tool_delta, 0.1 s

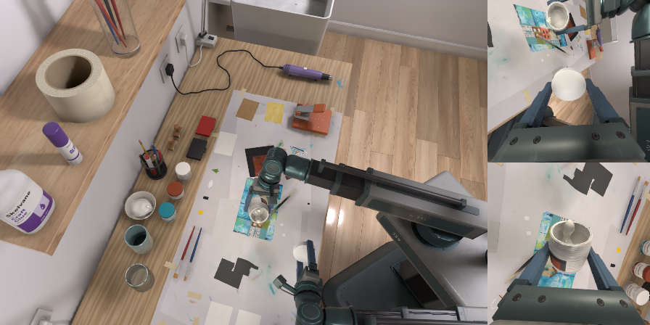R 57 1162 454, -19 94 -27, -98 -19 4, 66. L 191 1069 279, 11 55 83, 30 -81 50, 65. Camera 1252, 1 88 48, 100 -1 0

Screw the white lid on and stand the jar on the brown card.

R505463491505507517490 L506495525509493502490
